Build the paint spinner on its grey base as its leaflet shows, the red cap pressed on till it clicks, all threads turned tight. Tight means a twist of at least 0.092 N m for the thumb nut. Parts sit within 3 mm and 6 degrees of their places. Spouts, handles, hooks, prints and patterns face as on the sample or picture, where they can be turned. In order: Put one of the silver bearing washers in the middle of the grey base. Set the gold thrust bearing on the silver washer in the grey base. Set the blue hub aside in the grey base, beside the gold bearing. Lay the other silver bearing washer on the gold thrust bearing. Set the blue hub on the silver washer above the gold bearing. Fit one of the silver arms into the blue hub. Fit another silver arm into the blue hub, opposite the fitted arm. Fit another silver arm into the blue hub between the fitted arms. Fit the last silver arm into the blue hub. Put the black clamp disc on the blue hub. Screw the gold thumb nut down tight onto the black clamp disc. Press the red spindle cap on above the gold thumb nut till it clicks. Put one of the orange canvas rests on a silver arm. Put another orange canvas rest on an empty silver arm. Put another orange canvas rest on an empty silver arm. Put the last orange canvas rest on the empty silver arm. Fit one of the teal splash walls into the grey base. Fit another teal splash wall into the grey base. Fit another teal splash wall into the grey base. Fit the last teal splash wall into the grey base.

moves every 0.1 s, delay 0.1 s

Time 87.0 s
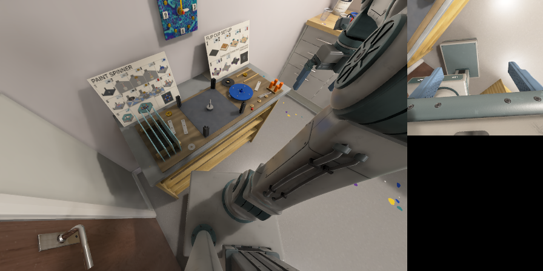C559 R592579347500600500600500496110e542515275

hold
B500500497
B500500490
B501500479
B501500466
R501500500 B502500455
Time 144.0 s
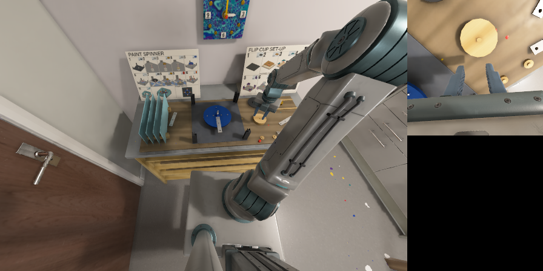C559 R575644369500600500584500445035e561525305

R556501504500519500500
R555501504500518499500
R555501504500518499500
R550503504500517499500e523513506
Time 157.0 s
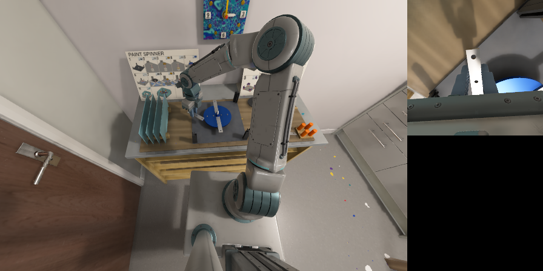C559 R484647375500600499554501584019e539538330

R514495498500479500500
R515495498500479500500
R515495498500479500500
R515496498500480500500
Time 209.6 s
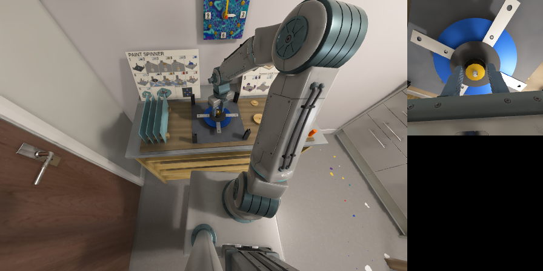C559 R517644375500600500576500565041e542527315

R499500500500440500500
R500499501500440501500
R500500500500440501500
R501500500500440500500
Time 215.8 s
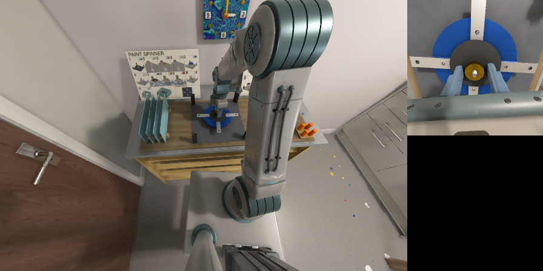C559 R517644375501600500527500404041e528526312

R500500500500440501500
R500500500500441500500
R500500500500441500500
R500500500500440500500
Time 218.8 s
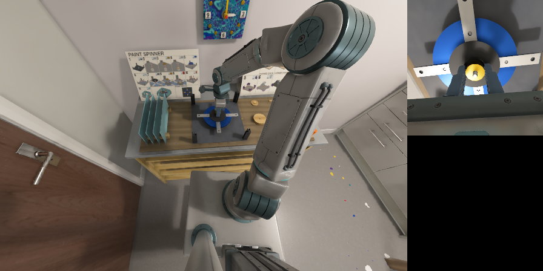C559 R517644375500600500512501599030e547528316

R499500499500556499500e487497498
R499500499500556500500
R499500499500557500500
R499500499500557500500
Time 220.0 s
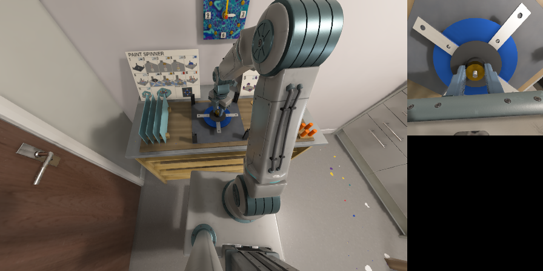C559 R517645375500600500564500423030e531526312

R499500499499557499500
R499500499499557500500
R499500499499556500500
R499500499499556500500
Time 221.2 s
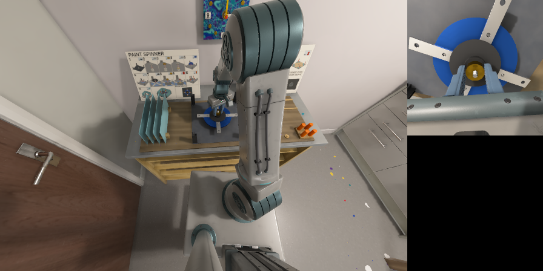C559 R517645375500600500412500453030e519526310

R499500500499523500500
hold
hold
hold
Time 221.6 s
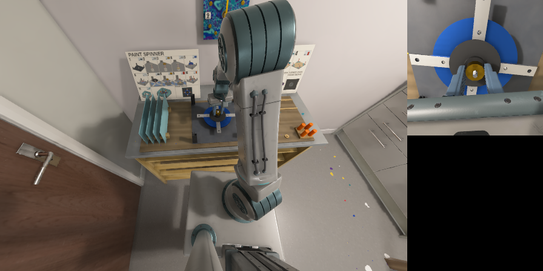C559 R517645375500600499403500478030e517527310

R499500500500500500511
hold
hold
hold
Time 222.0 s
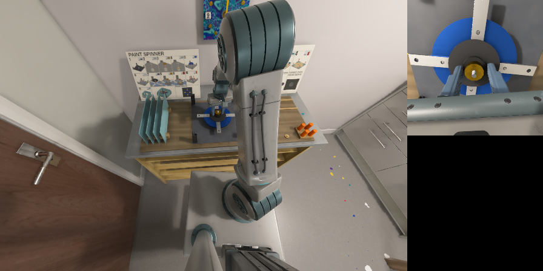C559 R517645375501600499402500478041e517527310

R501500500500489500500
R501500499500469501500
R501500500500454501500
R501500500500448501500
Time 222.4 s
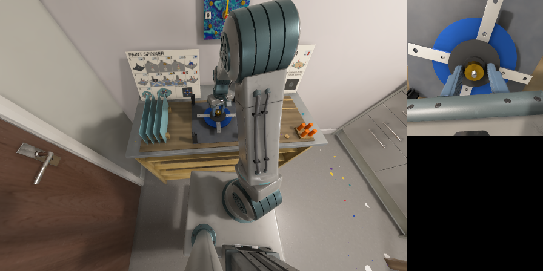C559 R517645375500600499412500453041e518527310

R500500501501447500500
R500499500501447500500
R500499500500447501500
R500500500500447501500
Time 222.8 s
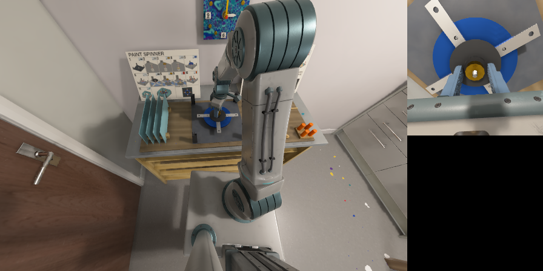C559 R517645375500600500465500406041e523526311

R500500500500458500500
R500500500500478500500
hold
hold
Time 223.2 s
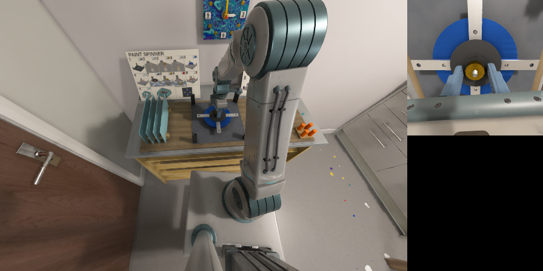C559 R517645376500600500512500401041e526526312

R500500500500500500500
R500500499500500500484
hold
hold
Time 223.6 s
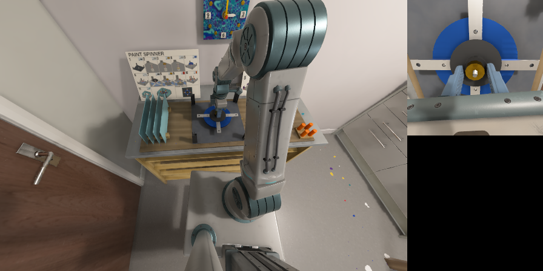C559 R517645375500600500512500401030e526526312

hold
R500500500500504500500
R501500500500522500500
R501500500500543500500
R501500500500555499500
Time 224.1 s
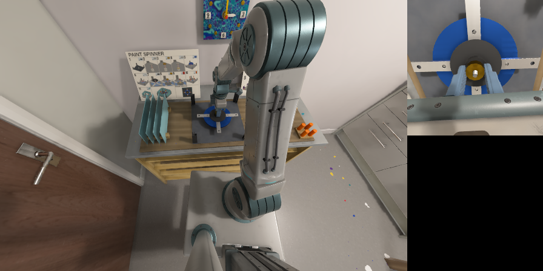C559 R517645375500600500501500400029e526526312

R500500500499559499500
R500500500499559499500
R500500500499556500494
R500499500500537500500
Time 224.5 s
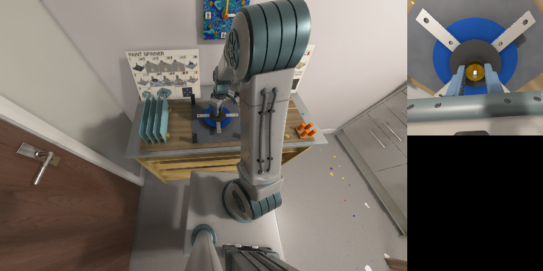C559 R517645375500600500432500427030e520526311

R500499500500517500500
hold
hold
hold
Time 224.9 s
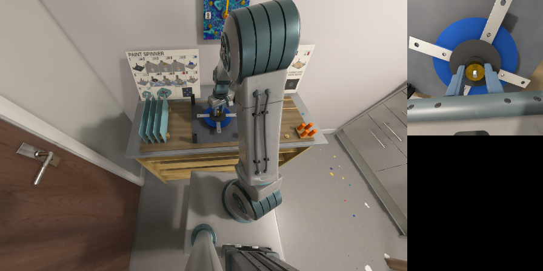C559 R517645375500600500412500453031e518527310

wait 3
R501499499
hold
hold
R501499499500515500500
R501499499500527500500
R500499500500524500500
hold
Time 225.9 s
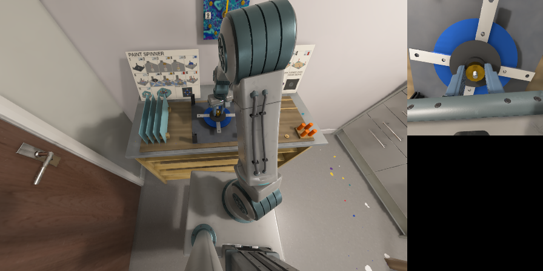C559 R518645375500600500404500473031e517527310

R501499500
hold
hold
R501499500500501500511
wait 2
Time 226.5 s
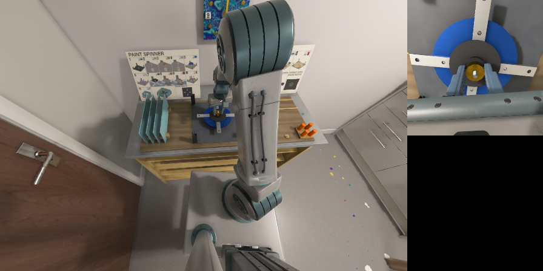C559 R518644375500600500403500477033e516527310

hold
R500496499
R500487499500499500500
R504480497501495500500
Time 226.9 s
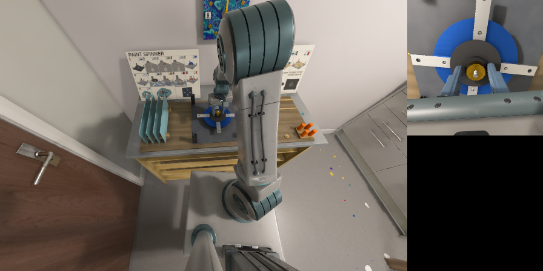C559 R518644375500600500403500478042e516527309

R510478493501489500500
R517483488500484500500
R521489487500481500500
R522495486500480500500
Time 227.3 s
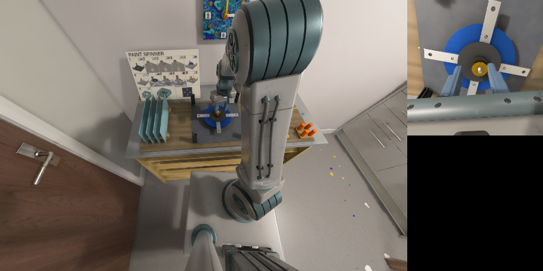C559 R521636373500600501406500465042e521523303

R522497486500480500500
R522499486500480500500
R522499486500480500500
R522500486500480499500
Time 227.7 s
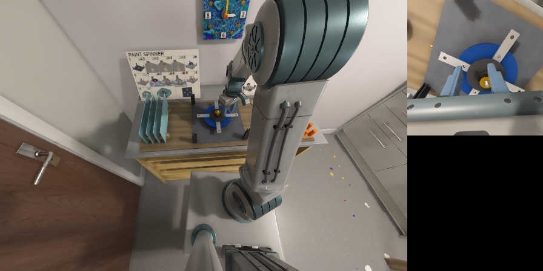C559 R530635367500600501419500441042e527520299

R522500486500480499500
R522501486500480500500
R522500486499480500500
R522500486499480500500
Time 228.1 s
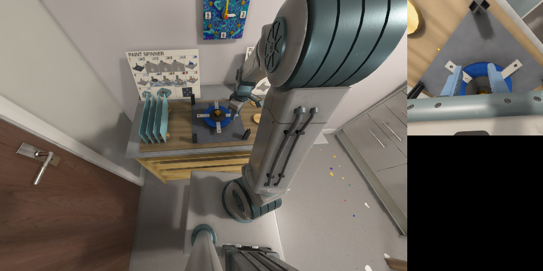C559 R539635362500600501439501421042e531519295

R522500487500480500500
R522501486500480500500
R522502486500480500500
R522502486500479500500
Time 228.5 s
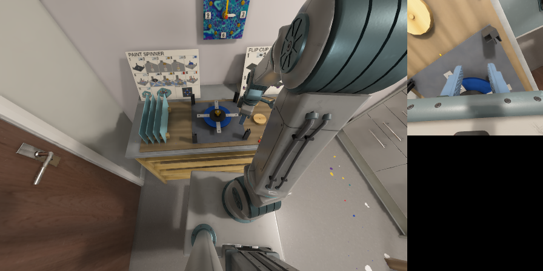C559 R548635356500600500463500407042e535517291

R522504486500479499500
R522505486500480499500
R521507486500480500500
R522509486500480500500
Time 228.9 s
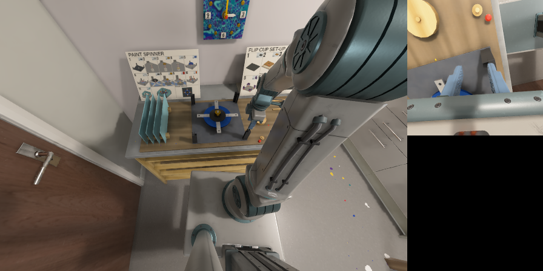C559 R556636350500600501491501400042e537517289

R522511486500480500500
R522513486500480500500
R521515486500480500500
R519516487500482499500
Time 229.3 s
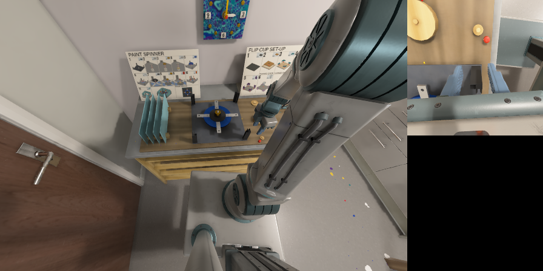C559 R565641345500600501518501402042e540517290

R516515490500484499500
R513512492499488500500
R510509494500491500500
R506506497500495500500
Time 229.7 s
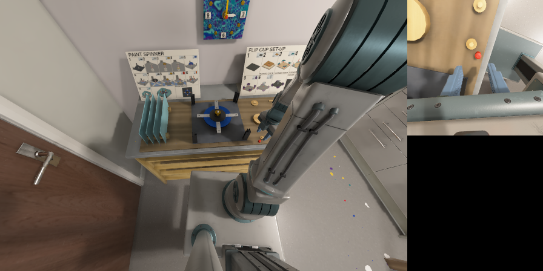C559 R572647340500600500540500408042e543518294

R502503498
hold
hold
R500509500500497500488
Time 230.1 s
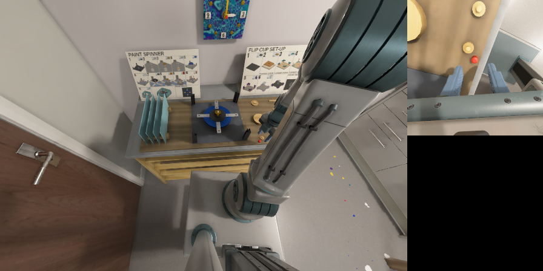C559 R573648339500600500544500410042e544519295

R500519501500494500500
R500525501500493500500
R500524501500494500500
R500520500500496500500
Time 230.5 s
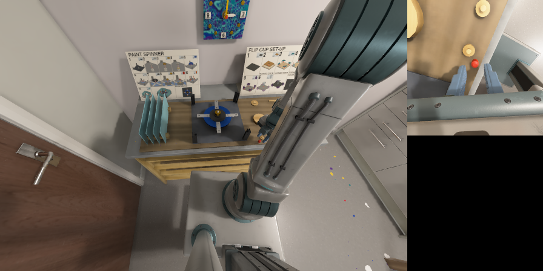C559 R573654340500600500550500413030e545521301

R500515500
R500508500
hold
hold
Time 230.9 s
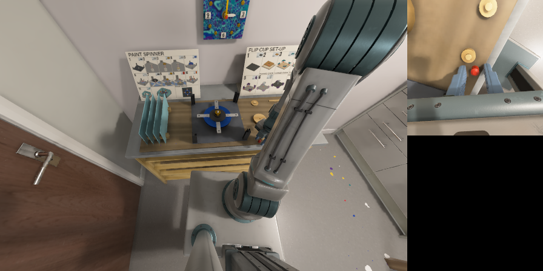C559 R573661340500600500553500415030e548524307

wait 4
R500501501
hold
R500500500
hold
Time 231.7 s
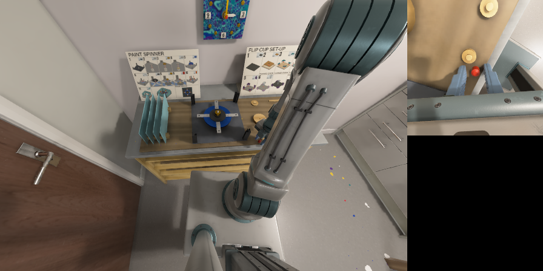C559 R573661340500600500553500415030e548524308

hold
R500500500500500500477
hold
hold
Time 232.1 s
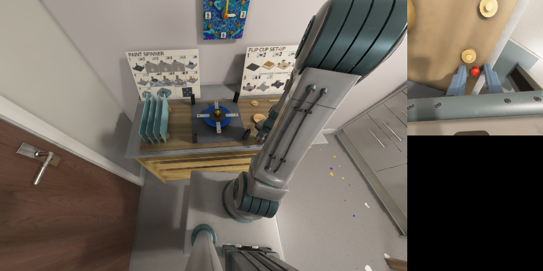C559 R573661340500600500553500415028e548524307

hold
R500495500
R500486500
R497475502500499499500
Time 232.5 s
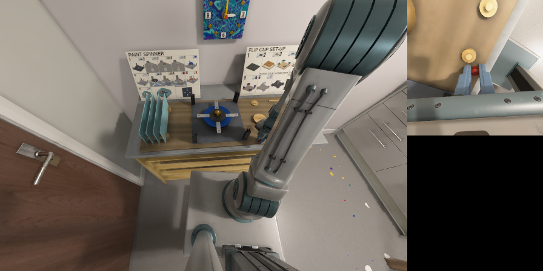C559 R573659340500600500553500415013e548524307

R491467505500498500500
R484461510500497500500
R477456515500495500500
R468459521500493500500
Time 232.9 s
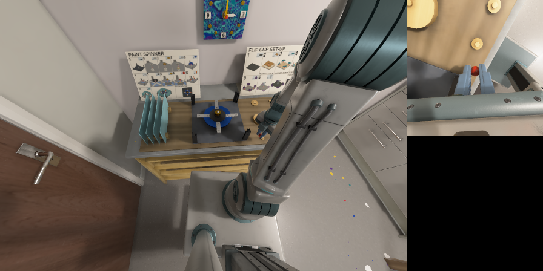C559 R569646343501600501555500417013e543519296

R460468525499492500500
R455480529499491501500
R452489532500490501500
R450495532500490501500
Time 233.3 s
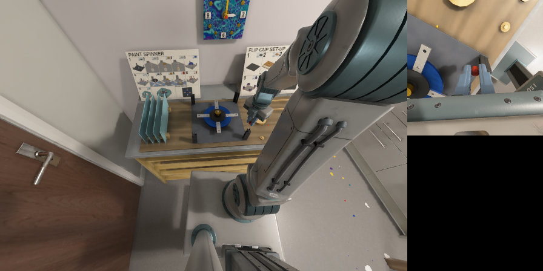C559 R553634353500600500564500423013e538517288

R449498532500490500500
R450499532500490500500
R451500532501490501500
R456503529501491501500
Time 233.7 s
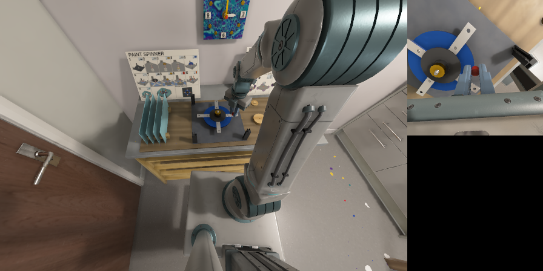C559 R533633366501600500574499433013e533519296

R462506525501492501500
R472509518500494500500
R482510511
R491508506500498500500
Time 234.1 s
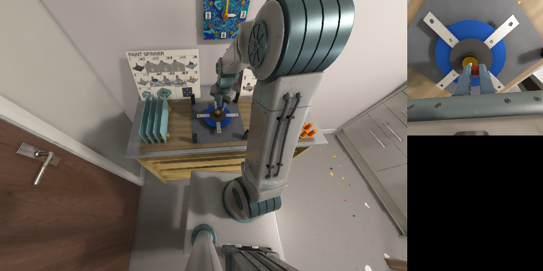C559 R519636375500600500581500441013e528522305

R497504502
hold
hold
hold
R500500500
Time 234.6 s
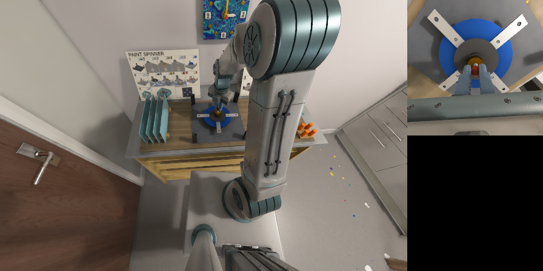C559 R517637376500600500581500442013e527524307

hold
R500502500
R500504500
R500506499
R500506499
R501505499
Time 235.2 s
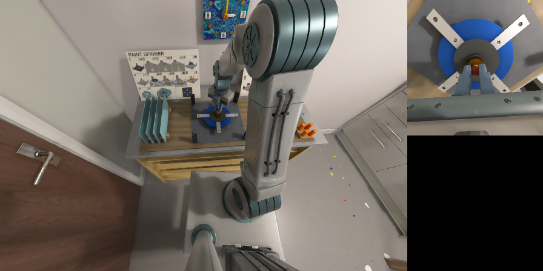C559 R517639376500600500581500442013e526524308

R500503500
hold
hold
hold
R500505500
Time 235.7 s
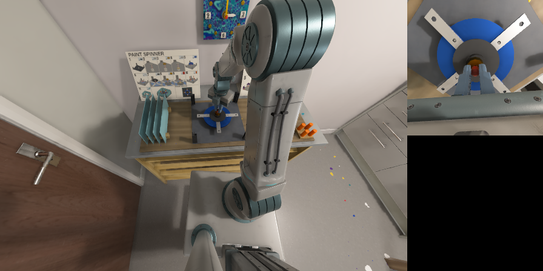C559 R517640376500600500581500442013e526524309

R500511500
R500514500
R500516500
R500517500
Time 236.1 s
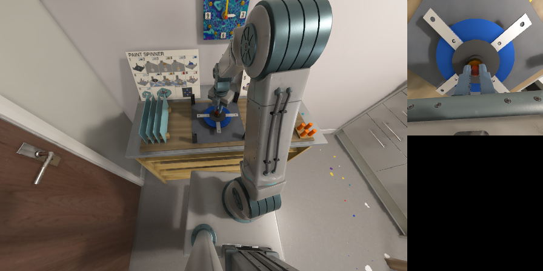C559 R517641376500600501581500442013e526525310

R499517500
R500517500
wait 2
R500512500
R500506500
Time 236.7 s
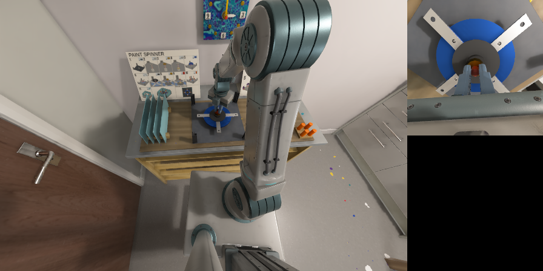C559 R517641377500600501581501442013e526525311

R500502500
R500498500
hold
hold
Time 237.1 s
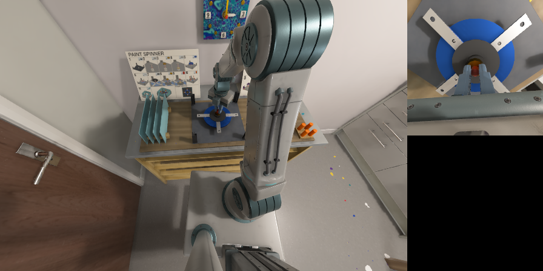C559 R517641376500600500581500442013e526525309

R500497500500500500515
hold
hold
R500500500
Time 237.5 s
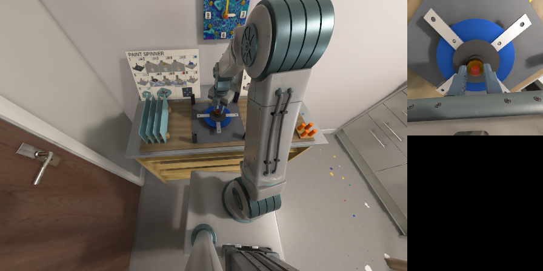C559 R517640376500600500581500442028e526524309

R500500500
R502492500
R506484499
R523484496501501500500
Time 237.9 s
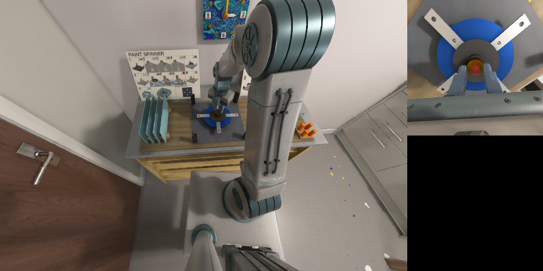C559 R518639376500600500581500442028e526524308

R541491494
R554497492500502500500
R558499492
R558500491499502500500
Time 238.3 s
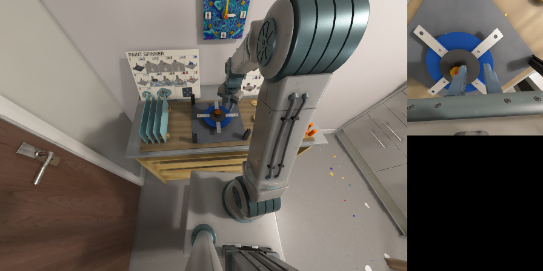C559 R531635374500600501581500441028e531522304

R558500491
R559501491500501500500
R559501491500501499500
R559501491500502499500
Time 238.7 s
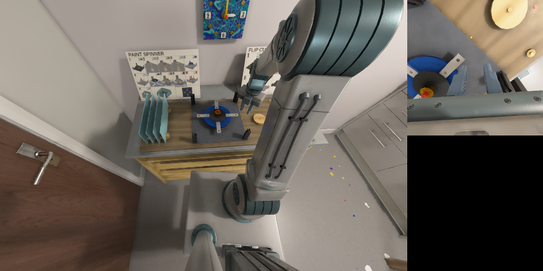C559 R554635370500600500580500439028e538521303

R558501491
R558501491500502500500
R558500491
R559500491500502500500
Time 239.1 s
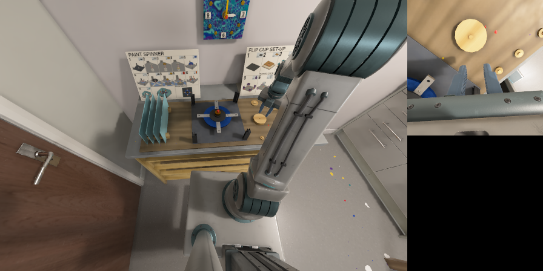C559 R578635366500600500578500438028e546522305

R559501491
R558502492
R558503492500501499500
R557505491500502499500
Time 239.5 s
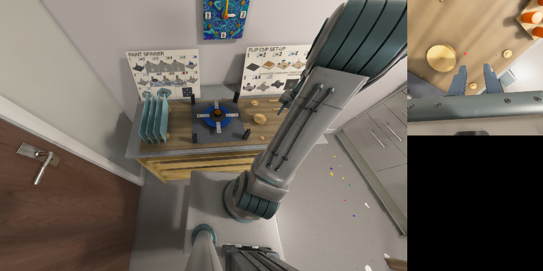C559 R601635363500600500577500436028e555525308

R555507491
R548509492500501500500
R539509494500501500500
R528508496
